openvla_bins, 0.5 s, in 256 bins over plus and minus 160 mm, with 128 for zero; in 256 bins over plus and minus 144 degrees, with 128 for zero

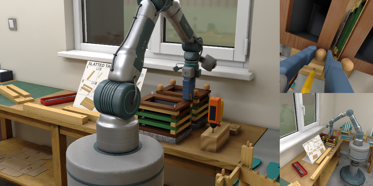R 235 17 1695, -1 96 26, 47 -23 85, 30. Base. Camera 647, 0 -96 -27

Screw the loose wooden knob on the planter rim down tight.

133 131 118 127 180 142 53 128 128 128
